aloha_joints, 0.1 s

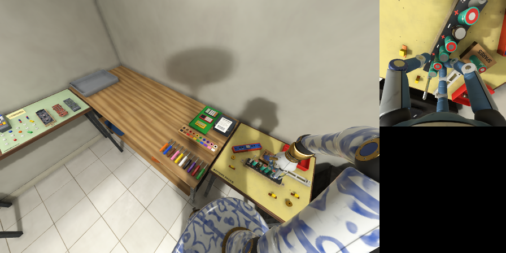R joints 4 25 2 117 -1 38 -1, 461 -13 848, -1 1 -100, 100 -1 -1, 22, tips 0 -36 147, 9 5 147, -9 5 147. Torso joints 486. Base. Camera 2 196 1505, 51 38 -77, 59 -81 0
[0.070, 0.445, 0.041, 2.042, -0.017, 0.666, -0.010, 0.15, 0.000, -0.036, 0.147, 0.009, 0.005, 0.147, -0.009, 0.005, 0.147, 0.486, 0.000, 0.000, 0.000]

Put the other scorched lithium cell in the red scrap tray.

[0.071, 0.426, 0.042, 2.038, -0.016, 0.689, -0.010, 0.15, 0.000, -0.036, 0.147, 0.009, 0.005, 0.146, -0.009, 0.005, 0.147, 0.486, 0.000, 0.000, 0.000]
